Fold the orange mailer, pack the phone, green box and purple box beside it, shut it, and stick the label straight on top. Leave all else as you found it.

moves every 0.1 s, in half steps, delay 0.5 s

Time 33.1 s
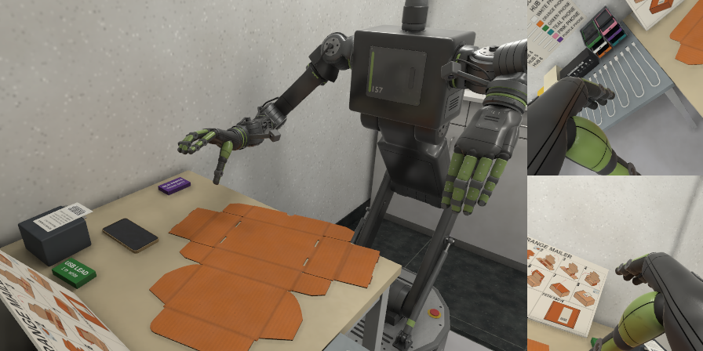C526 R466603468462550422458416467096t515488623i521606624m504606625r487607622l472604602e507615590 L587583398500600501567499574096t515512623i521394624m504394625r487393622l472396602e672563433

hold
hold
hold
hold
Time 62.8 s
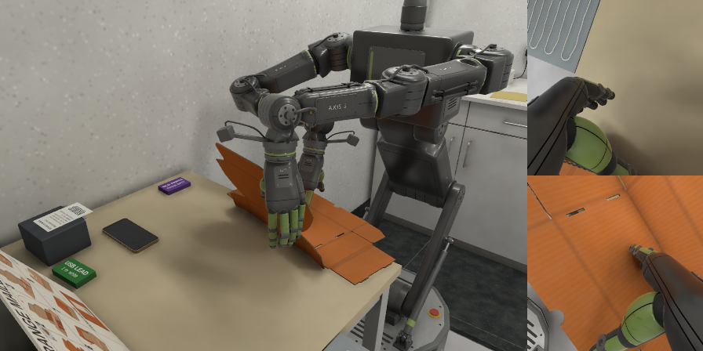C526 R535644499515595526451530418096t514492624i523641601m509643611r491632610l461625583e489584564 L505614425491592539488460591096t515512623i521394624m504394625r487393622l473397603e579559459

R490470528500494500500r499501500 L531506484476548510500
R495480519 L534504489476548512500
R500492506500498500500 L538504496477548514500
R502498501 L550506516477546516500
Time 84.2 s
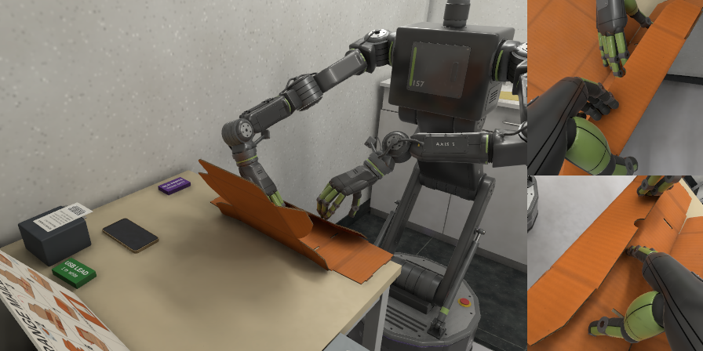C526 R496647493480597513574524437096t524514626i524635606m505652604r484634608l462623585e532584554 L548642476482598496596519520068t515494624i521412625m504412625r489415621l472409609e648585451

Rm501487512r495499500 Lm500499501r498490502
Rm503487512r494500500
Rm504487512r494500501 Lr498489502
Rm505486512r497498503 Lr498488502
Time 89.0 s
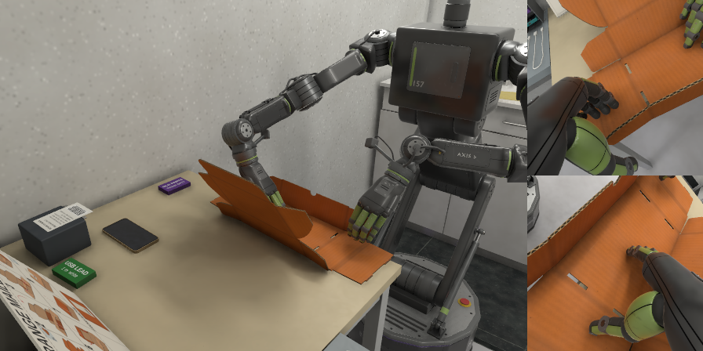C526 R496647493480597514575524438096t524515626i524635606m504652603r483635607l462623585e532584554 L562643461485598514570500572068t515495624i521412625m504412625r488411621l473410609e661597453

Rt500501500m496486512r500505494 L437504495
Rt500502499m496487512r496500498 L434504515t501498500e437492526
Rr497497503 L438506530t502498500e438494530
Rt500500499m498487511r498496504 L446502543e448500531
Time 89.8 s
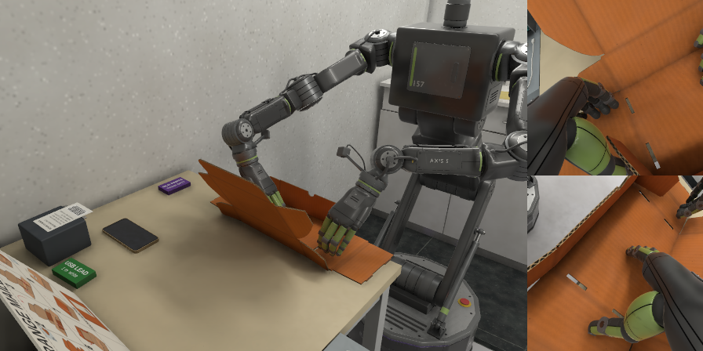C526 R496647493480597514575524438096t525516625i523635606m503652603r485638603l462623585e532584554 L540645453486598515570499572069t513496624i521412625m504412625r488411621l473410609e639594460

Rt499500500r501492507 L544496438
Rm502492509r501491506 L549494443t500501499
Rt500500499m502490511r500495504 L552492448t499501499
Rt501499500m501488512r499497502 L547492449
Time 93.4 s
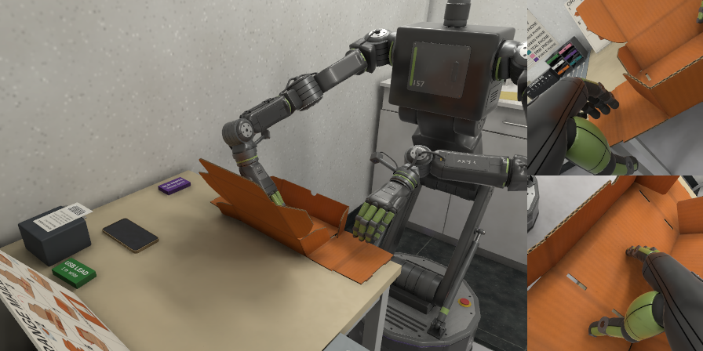C526 R496647493480597514575524438096t524514626i524635606m504652603r482638605l462623585e532584554 L567646460465589470561546565067t515494625i521412625m504412625r488411621l473410609e668609460

Rt500497500m501486513 L461556462484502514500e450516532
Rm501487513r501496504 L465534463492500506500
Rr501495505 L484512483498500501500
Rm500487512r501493506
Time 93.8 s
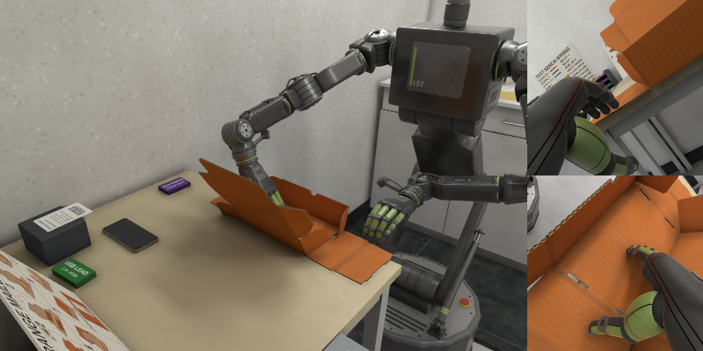C526 R496647494480597514574524438096t524515626i524636605m504653602r483642600l462623585e532584554 L572658466447565445544576547067t515494625i521412625m504412625r488411621l473410609e669620471

Rm500489511r501492505
Rm500490509r501495504 L501498498t500503500i500497500m500496500r500497500l500497499
Rr500495503 L501482498t500506500i500494500m500493500r500495500l500495498
Rm500491508 L499458498m500492499
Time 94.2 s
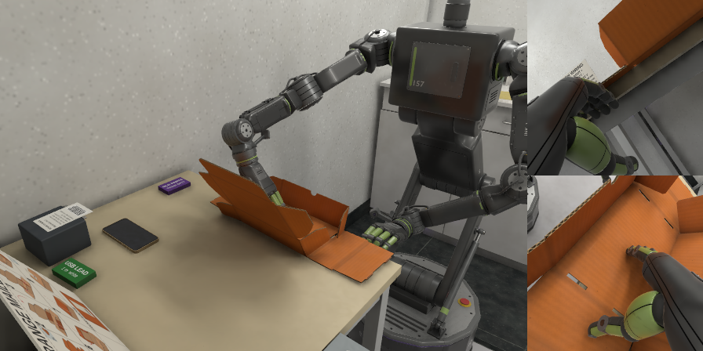C526 R496647493480597514574524438096t524512626i524636605m505653603r484637606l462623585e532584554 L565668460441553438537585538067t515494625i521412625m504412625r488411621l473410609e661623476

Rt500501500m499489510 L497444497506502500500m499493499
Rt501502500m499486512r500496503 L493442494513504499500
L487448496519508499500e514474464
Rm500487512r501497503 L478450496525512499500m501500500e511468461
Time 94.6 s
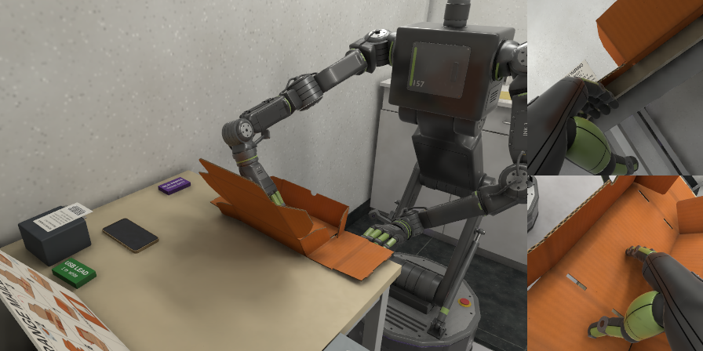C526 R496647493480597514575524438096t524512626i524635606m504652603r484635607l462623585e532584554 L565668460441553439537585538070t515495625i521411625m504411626r488410621l473408608e662622475

Rm501489511r501498503 L476456497530514496500m501503501
Rm501491510r502499502 L476462497529516492500
L474466505526514489500
Rt500501500m501488512 L472466513525512484500i500498500
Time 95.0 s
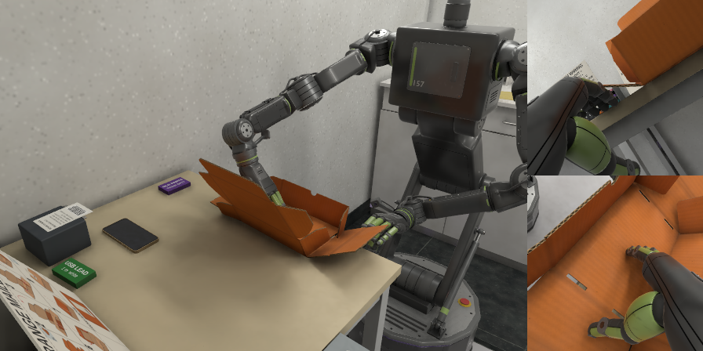C526 R496647493480597514575524438096t524513626i524635606m504651603r484634607l462623585e532584554 L564657459440557444538582542079t515500625i521408626m503404625r488407621l473406607e666618468

Rr501499500 L476468520516502486500
Rm500489511r500501498 L483470522505490491500e464494502
Rm499490509r499503496 L488474522495480496500e456508517
Rt500499500m499491508r499501498 L490476520487474501500e452520530
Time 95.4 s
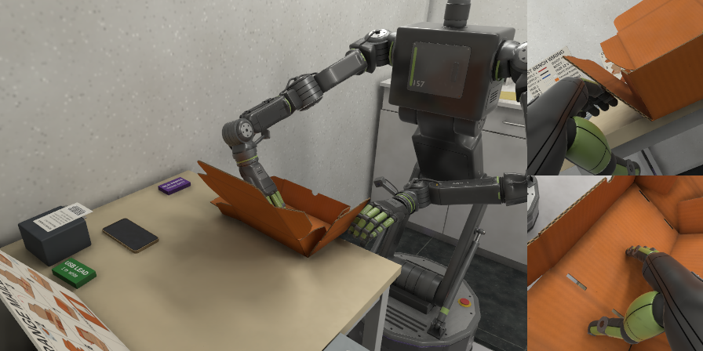C526 R496647493480597514574524438096t525515626i524635606m504652603r484636607l462623585e532584554 L559648460438569464546570554079t515500625i521407625m504406626r488407621l473406607e667611461

Rm498492508r498499500 L493478519484470504500e450526538
Rm499488512r499496503 L493480519484468506500e448524544
Rm499486513r499494506 L493480517484468504500i501500500
Rt500499500m500487513r500495506 L493478517484468504500
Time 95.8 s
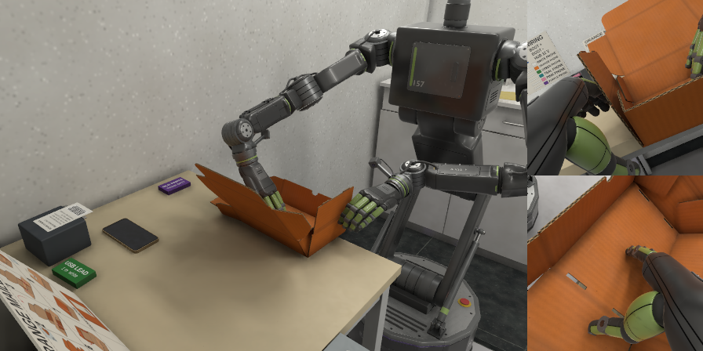C526 R496647493480597514574524438096t525515626i524635606m505653603r485636606l462623585e532584554 L555642464444577469550561562079t515500625i520406626m504406626r488407621l473406607e660609461

Rm501486513r501495506 L495480517484468504500i501501500
Rr502494505 L495480517484470504500
Rt500499500m501486512r503494505 L495486511489478503500i501501499
Rm501486512r503496503
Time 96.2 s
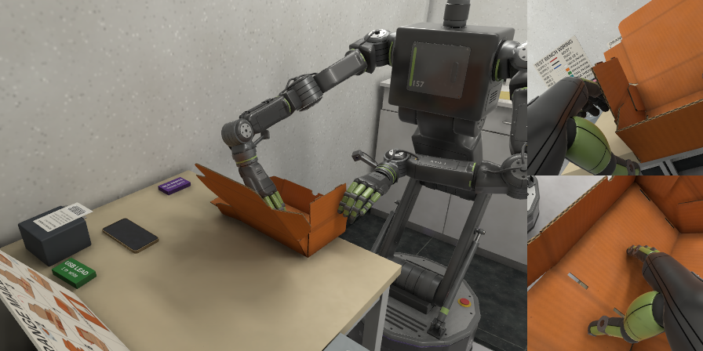C526 R496647494480597514575524438096t525514626i523636605m504653602r483636605l462623585e532584554 L554637467452571450534569564079t515500625i521406626m504406626r488407621l473406607e650614470

Rt500501500m501486512r502498500
Rt500501500m500487512r501502497
Rm500488511r500503496
Rt500501500m499489511r500502498
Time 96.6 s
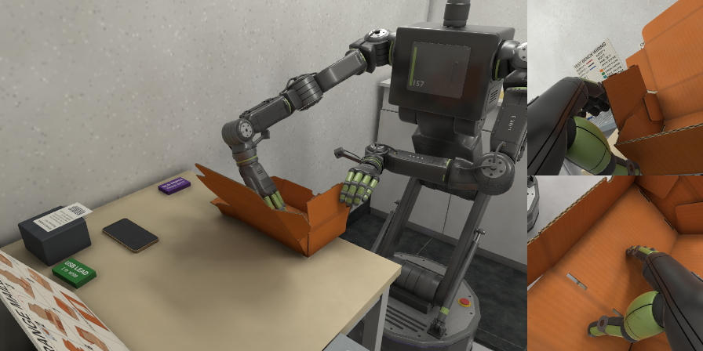C526 R496647493480597513575524438096t525513626i524635606m504652604r484635608l462623585e532584554 L553632470463564433518576562079t515500625i521407626m504406626r488407621l473406607e640616480

Rr499500500 L499498502i500500501
Rr499498503
Rm499486513r499495505 Li500500501
Rt500499500m500486513r499494506 L500500500
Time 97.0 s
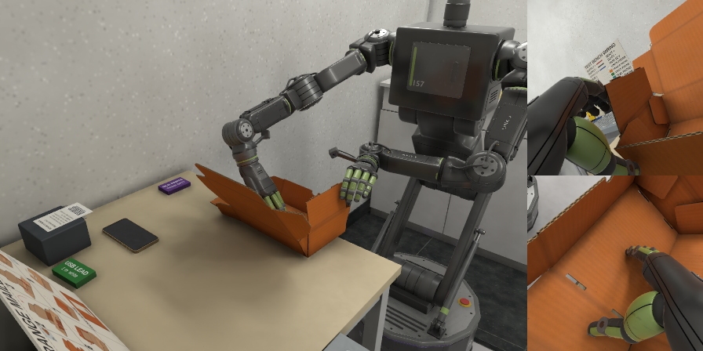C526 R496647493480597514574524438096t525514626i524635606m505652603r485636605l462623585e532584554 L553632470464563431516577562079t515500625i522407625m504406626r488407621l473406607e639616480

Rr499491507
Rr500491507 Li500501500
Rt500499500m501486512r500491507 L498500499498504501500
Rm501486512r501491506 L491500493491516502500
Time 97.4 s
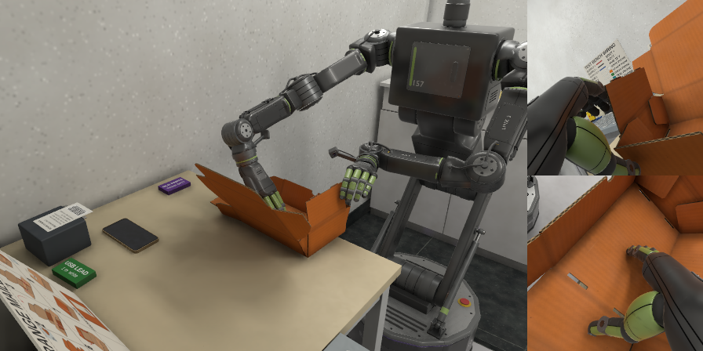C526 R496647494480597514575524438096t525514626i524636605m504653602r484637605l462623585e532584554 L553632471464563431516577562079t515500625i521406625m504406626r488407621l473406607e639616480

Rm502486512r501494504 L486498490487528501500e523484461
Rt500501500m502488511r501497502 L485498487490534499500e527480454
Rt500502500m502489510r501497501 L485500487495534496500t500498500i500501500r500505500l500503501e529480454
Rm502490510r500498500 L485502487502534494500t500493501i500504501m500502500e531478457
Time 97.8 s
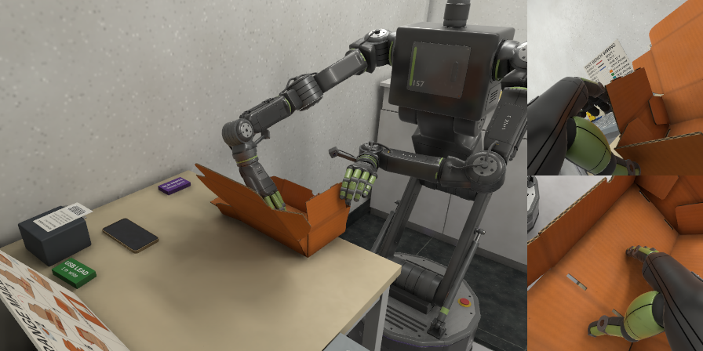C526 R496647493480597514575524438096t525513626i524635606m504652604r484635608l462623585e532584554 L553632471464563431516577562079t515500625i521406626m504406626r488407621l473406607e640616480

Rt500502499m502491509r500499500 L484502489505534489500e529472456
L482502489508532486500t500492501l499500500e524468459
Rm502489511r500499502 L480504488509528484500i501502500e518468464
Rt500501500m502488511r500496505 L480506488510524478500e509466467
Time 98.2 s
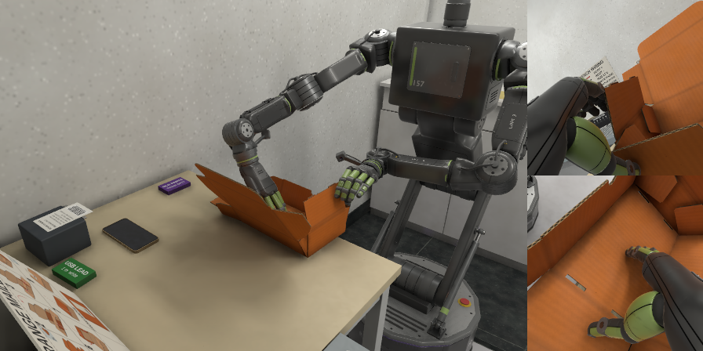C526 R496647493480597513575524438096t524514626i524634607m504651604r484634608l462623585e532584554 L550631469450558436528581551080t515501625i521407625m504406626r488407621l473406608e645613471

Rt500500501m502487512r500495505 L480506490510520472500e499464473
Rt500499500m502486512r500495505 L481506493509516469500t501495500r500501500e487462478
Rm502486512 L481508495507510467500i501501500m500501500e478462483
Rt500499500r500496503 L481510495505506466500e467464491
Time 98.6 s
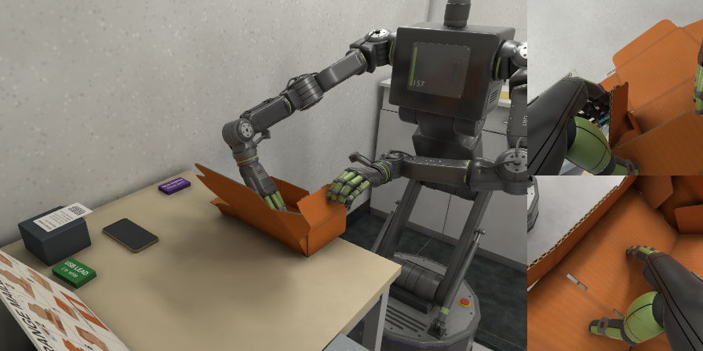C526 R496647494480597514574524437096t524516625i523635606m504652603r484635606l462623585e532584554 L546632468441565452547576546076t514500625i520410626m504408626r488411621l473412609e651606462

Rm502488511r499500499 L482510497503502466500t500496501i501501500
Rm502489510r499504495 L482512497498496462500t500497500i501501500m500500499
Rt500501500m502490510r499505494 L484512498495494465500t500498500i501500500m500499499
Rt500502500m503491510r499504495 L492514500498496479500m500499500
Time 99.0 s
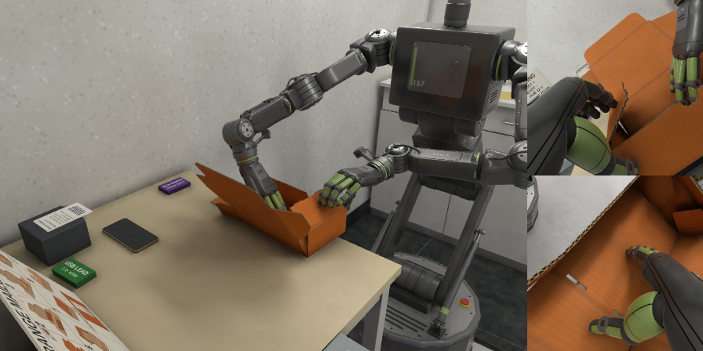C526 R496647493480597514574524438096t524516625i524634606m504651604r484634608l462623585e532584554 L544633468450579465567561543075t515498625i520410626m504408626r488412621l473412610e648598457

Rm503491510r500502498 L497516497t500498500
Rm503487512r501498502 Li503502501
Rt500499500m504488512r501497504 Lm500499500
Rt500498500m504488511
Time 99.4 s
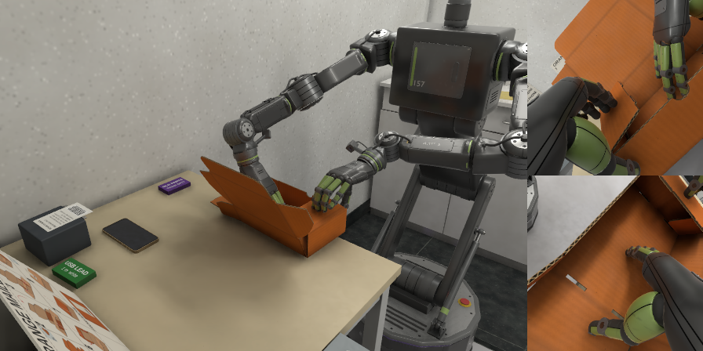C526 R496647493480597514574525437096t524515625i523635606m504652603r484636606l462623585e532584554 L541634468471589464579543543078t515501624i519407625m504409625r488412621l473412610e639592458

R501530511t500497500m504487512r500497503 L501516498t500499501 B501500500
R505530512r500496504 L504516501 B503499500
R508530515m504486512r500494505 L508514502 B505498500
R510530517m504486512r501494505 L510514503t499496500i502504501m500501500 B507497500
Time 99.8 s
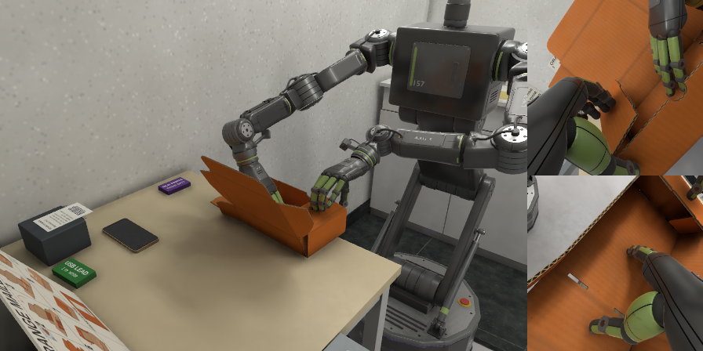C526 R496647494480597514574525437096t524516625i523636605m504653602r484637605l462623585e532584554 L541633468475589463580541544079t515501624i518406625m504408625r488412621l473412610e639592458

R514530518m504486512r501494505 L513514506t500492500i502507501m500502500 B508497500
R515530521m504487511r501494504 L517516507 B510496500
R518532524t500501500m504489511r500495503 L519516507 B511495500
R520532524m503490510r500497501 L521514508m500501500r500501500l499500500e510498494 B512495500
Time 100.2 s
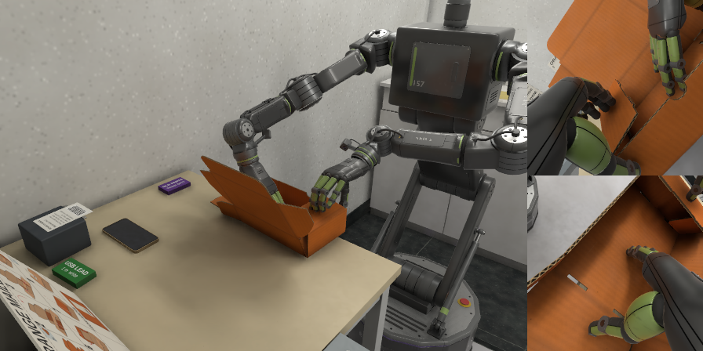C526 R496647494480597514574525437096t524514625i523635606m504652603r484636607l462623585e530586556 L541634468475589463580540544080t516501625i519405625m504407625r488412621l473412609e638592458

R522532527t500501500m503491509r499498501 L523514508 B513495500
R524530525t500501500m503488511r499499500 L525514509 B514495500
R526530526t500502500m502487512r499500500 L526514509t500495500i502506501 B514494500
R526530526m502486513r499501501 L526514509t499497500l500498499 B515494500
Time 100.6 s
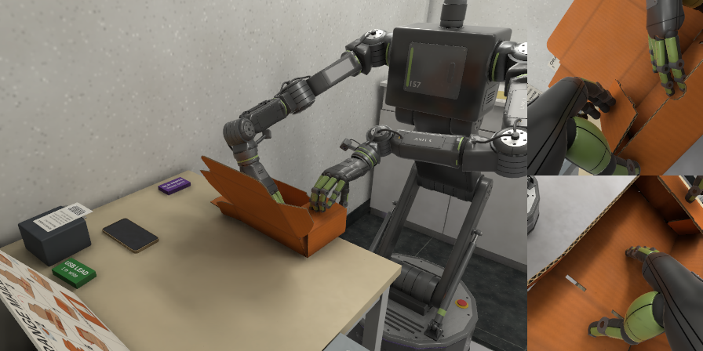C526 R496647493479597514574525437096t524514625i524634607m505651604r484634608l462623585e524589561 L541634468475589463580541544077t516499625i518405625m504409625r488412621l473412609e637593455

R526530526t500501500r500498503e498510520 L526514511i502505501 B515494500
R527530524r500498503e497506518 L525514509t500498501m500499500 B514495500
R525530523t500499500m502486513r501497502 L525514509 B514495500
R525530523 L525514509t500498500 B513495500
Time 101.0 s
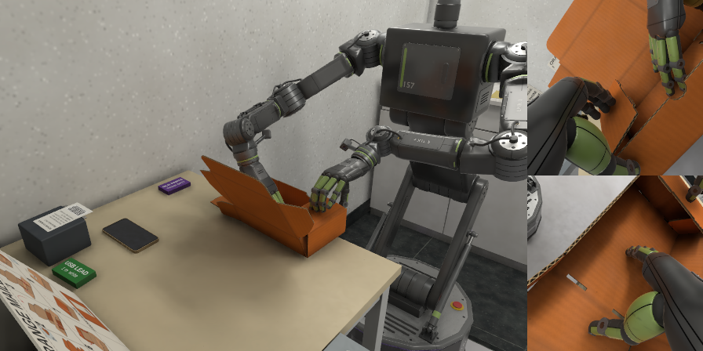C526 R496647493479597514574525437096t524515626i524635606m504652603r484634607l462623585e517593565 L541634468475589463580541544077t516499624i519405625m504409625r488413621l473414610e634593451

R521530522r500502497 L521514506 B512495500
R519530522r500503496 L519514505t500495500e507500498 B511496500
R517528519 L517514505t500496501e505498497 B510496501
R514528518m501487512r500501498 L514514502t500497501 B508497501
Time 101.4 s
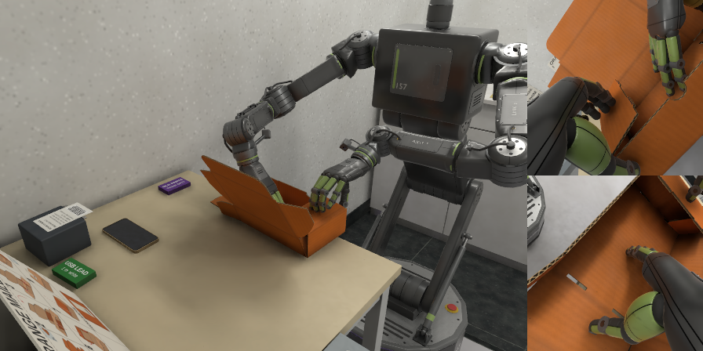C526 R496647493479597514574525437096t524516626i524635606m504652604r484635608l462623585e510595568 L541634468475589463580541544078t515500624i518406625m504409625r488413621l473415610e631595447

R512530518r500499501 L510514501 B506497500
R508528515m500487512r500498503 L509514498 B505498500
R505528512 L505514497
R501528511t500499500 Lt500495500i502505501m500501500 B501500500
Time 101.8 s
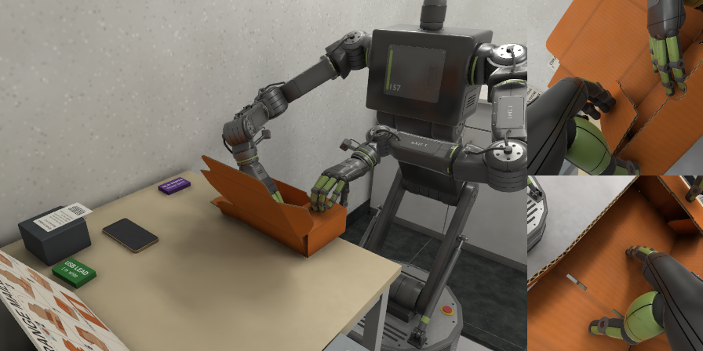C526 R496647493479597514574525438096t524515626i524635606m505652604r484637605l462623585e505596570 L541634468475589463580541544078t516500624i519405625m504409625r488413621l473415610e628595444

Rr499498502 Lt500494500
Rr499497503 Li502506501
Rr500496503 Lt499496501i502505501
Rm501486512r500495503 Lt499497501
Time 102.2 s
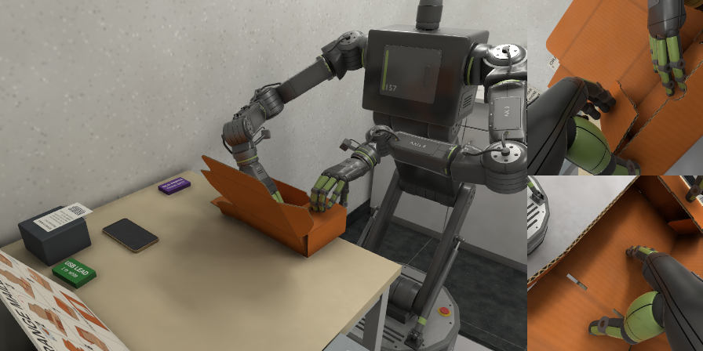C526 R496647493480597514574525438096t524515626i524635606m504652603r484636606l462623585e503596570 L541634468475590463580540544079t516500625i519406625m504409625r488413621l473415610e627595443

Rm502486512r500497501 Lt499498500m500499500
Rm502486512r501497501 Li502504501
Rm503486512r501498501 Lt499495500i502506501
Rt501501500m503487512r501499501 Lt499496500
Rr501498503 Lt499497500i502505500
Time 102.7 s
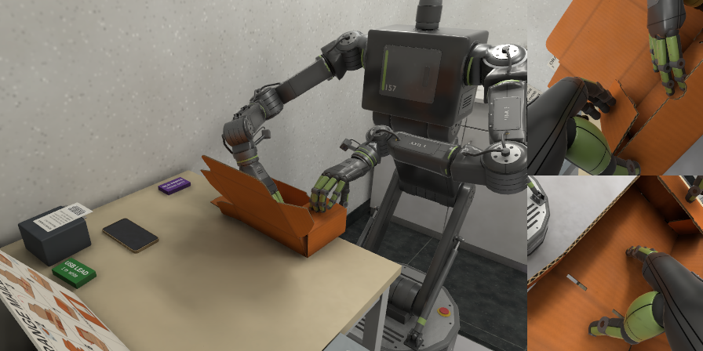C526 R496647493480597514574525438096t524514626i523635606m504652604r484635607l462623585e503597570 L541634468475590463580540544078t516500625i519405625m504409625r488413621l473415610e627595443

R499500498500500500500m503487511r501496505 L499502498500500500500t499498500
R498490499t500501500m503487512 Li502504501
R498480501m501490508r500501500
R501474504m499500501r499503497 L502500501t499499500
R500466508t500501500m497509493r499504496
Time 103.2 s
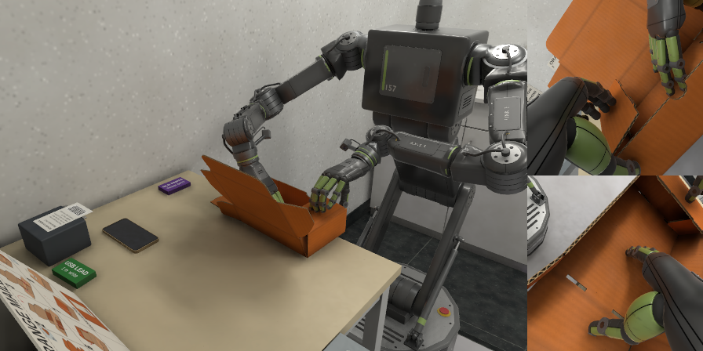C526 R496647493480597514574525437096t525515626i524634607m504651604r484634607l462623585e503597570 L541634468475590463580540544078t516500624i519405625m504409625r488413621l473415610e627595443

R487440523502508501500t500503499 Lt500499500r500501500l499498499
R476418541502518499500m499506494 Li500502500m500498500r500493500l499491497
R467418557502526499500m500502497 Li500504500m499500500r500501500l499497499
R464430569502532499500 Lm500501500
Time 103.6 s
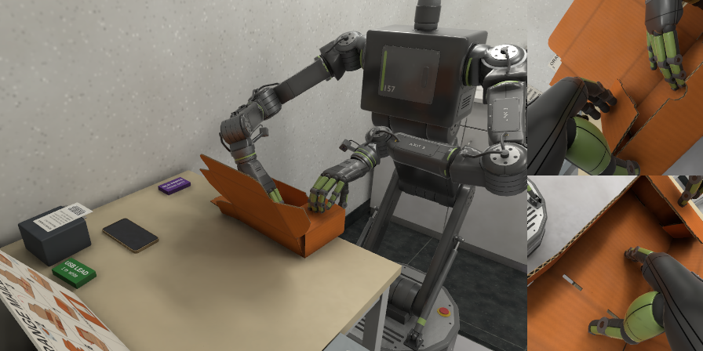C526 R496644493481597513574523437096t525516626i524632609m506639615r485633610l462623585e502596571 L541634467474589463580541544078t515499624i521405625m504409625r488413621l473415610e628595443

R458444577503538497500
R453458580503540497500 Li501505501l499499499
R441472579503540497500 Lt500499500r500498500l499494498
R433486570503538497500 Lr500501500l499498499
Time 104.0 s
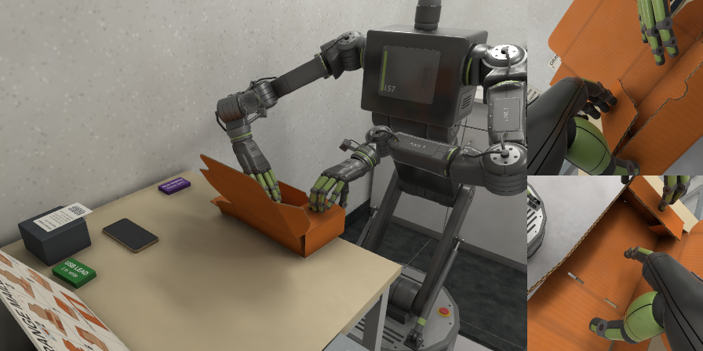C526 R490627503483597517564524427096t525519625i524632609m504649606r484635607l462623585e499590579 L541634467475589463580541544078t515499624i520405625m504408625r488411622l473412610e628595443

R425502552502534499500 L502502501
R422514528502526499500
R422520495502518499500
R427524465502512501500
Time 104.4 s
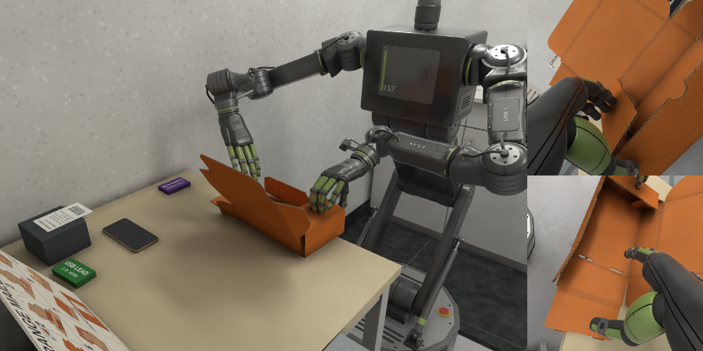C526 R480619519491597522543524413096t525519625i524632609m504650605r484635607l462623585e497584595 L541634467475589463580541544077t515499624i521405625m504409625r488414621l473415610e628595443

R431526441
R438526431
R464516451
R491504481
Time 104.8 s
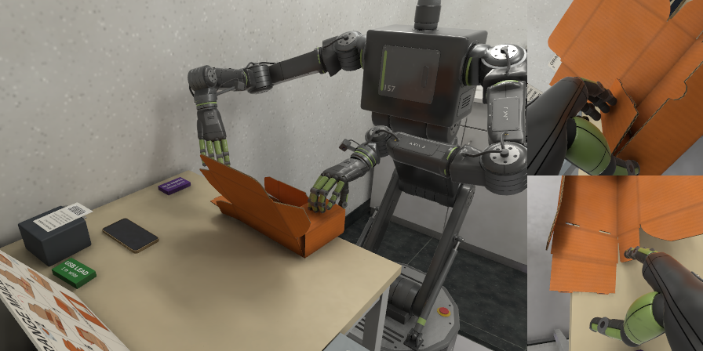C526 R463622526498597525524524406096t525519625i524632609m504650605r484635607l462623585e497583596 L541634467475589463580541544077t515499624i521405625m504409625r488415621l473417611e628595443

hold
hold
R506488485499520489500t491492500i499482511m500479515r502479511l503491509
R508480471498542477500i497452517m500441521r503455515l510463524
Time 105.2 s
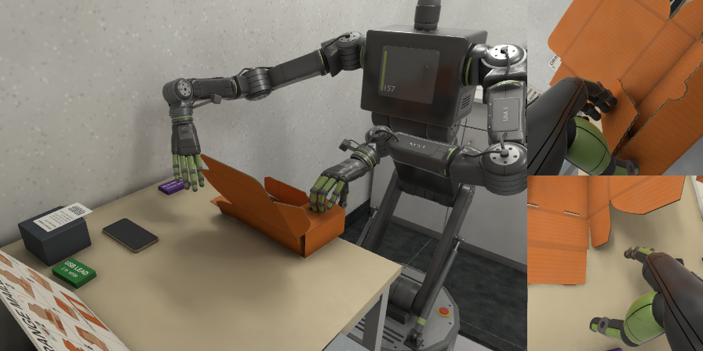C526 R450628514499597525522525406096t525519625i524632609m504650605r484635607l462623585e496581575 L541634467475589463580541544077t515499624i521406625m504409625r488415621l473417611e628595443

R509478467497550472500t492493500i497456514m500444518l509468521
R509478469497550474500t493498499i498471505m500463505l506476512
R508478471497548474500t498499500m500483499r501487500l503490503e500488485
R508478471497548474500t497500499
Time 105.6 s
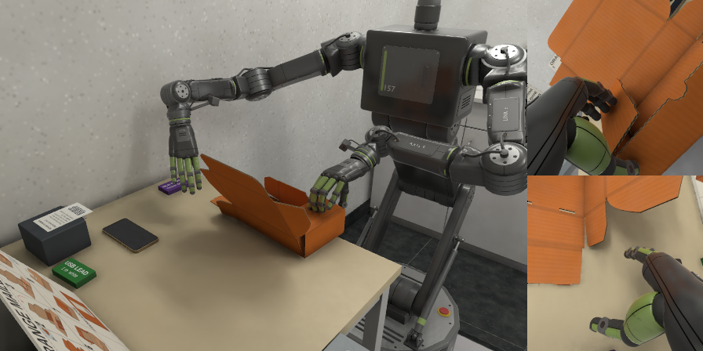C526 R450627513503597525517524404096t523517625i524628611m504646609r484630610l463622588e496581574 L541634467475589463580541544077t515499624i521405625m504409625r488415621l473417611e628595443

R508478471495548474500t503499500
R510480472495548472500t502499500
R509480474497548472500
R511480474497550474500
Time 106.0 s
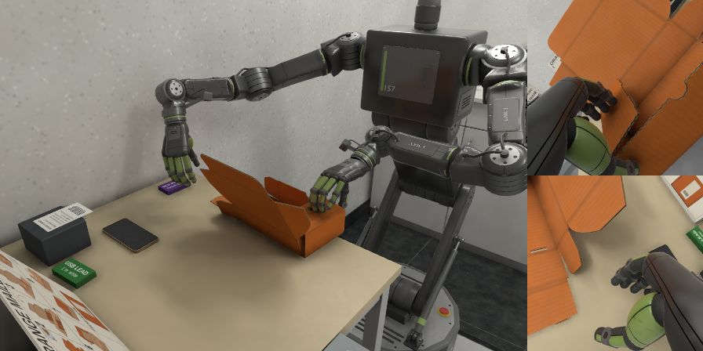C526 R452622505534593514481522404058t513511625i521583625m504586626r487586622l472587609e496579569 L541634467475589463580541544077t515499624i521406625m504409625r488415621l473417611e628595443

R511480474497550474500
R511480474497548472500
R511480474497548472500
R513480475497548472500
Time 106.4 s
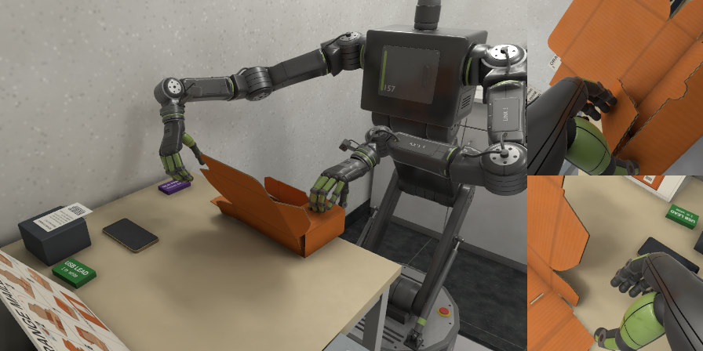C526 R455617498555584494452526416058t515511625i521583625m504583626r488583622l473585609e496579569 L541634467475589463580541544077t515499624i521406625m504409625r488415621l473417611e628595443

R518484472495544474500
R528486466495534474500e504514507
R545494459494518476500e504512493
R560498448491502479500
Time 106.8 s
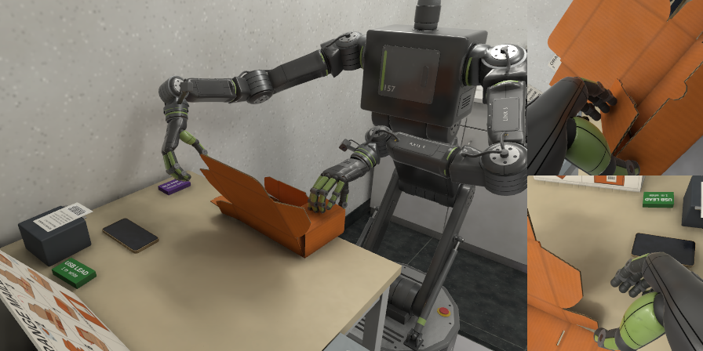C526 R457613492563572473433535435058t515510625i521583625m504583626r488583622l473585609e497583572 L541634467475589463580541544077t515499624i521406625m504409625r488415621l473417611e628595443

R579502441488484482500
R586500443487474488500
R568496471485480502500
R542492506482492514500
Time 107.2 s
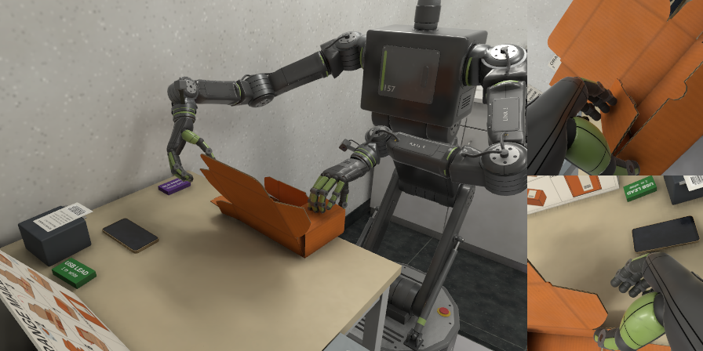C526 R462611483567558454426547451058t515510625i521583625m504583626r488583622l473585609e498587574 L541634467475589463580541544077t515499624i521405625m504409625r488415621l473417611e628595443

R529490523481500517500
R528490525480500519500
R528492525480500519500
R528494525480500519500
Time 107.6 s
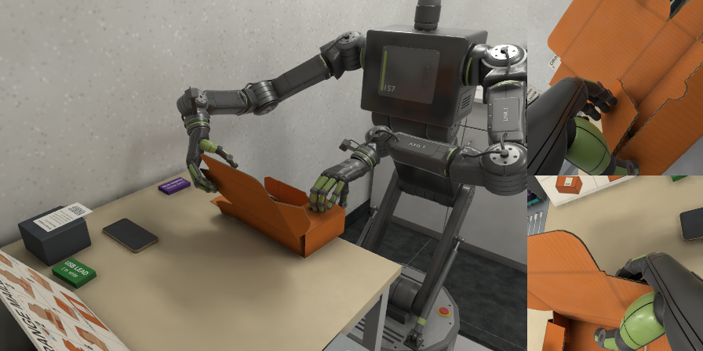C526 R479611472577549459437546438058t515510625i521583625m504583626r488583622l473585609e501592569 L541634467475589463580541544077t515499624i521406625m504409625r488415621l473417611e628595443

R528496525482500520500
R530498525481500522500
R528500525480500521500
R528502525480498519500l499500500e518512553 Li500503500
